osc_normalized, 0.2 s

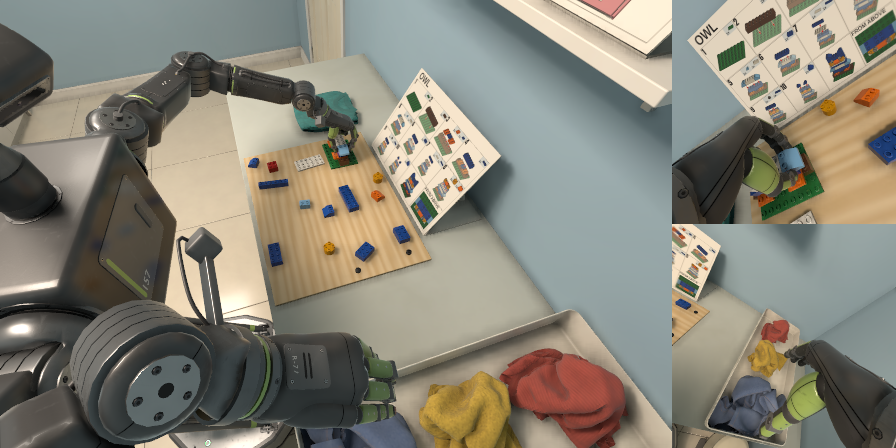R 370 -261 414, 0 0 -100, 100 0 0, 96, tips 15 -12 123, 21 106 124, 4 106 125, -13 107 122, -28 104 102. L 519 505 78, 2 -7 -100, -99 -13 -1, 29, tips 15 -24 124, 23 -67 126, 6 -68 125, -10 -43 56, -22 -42 51. Base. Camera 377 -349 820, 7 59 -80, 99 -16 -3

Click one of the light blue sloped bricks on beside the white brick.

[0.000, 0.000, 0.000, 0.000, 0.000, 0.000, -1.00, 0.000, 0.000, 0.000, 0.000, 0.000, 0.000, 0.000, 0.000, 0.000, 0.000, 0.000, 0.000, 0.000, 0.000, 0.000, 0.000, 0.000, 0.000, 0.000, 0.000, 0.000, 0.16, -0.001, 0.043, 0.003, -0.002, -0.045, 0.003, 0.000, -0.043, 0.003, 0.001, 0.005, 0.007, -0.002, 0.006, 0.007, 0.000, 0.000, 0.000]
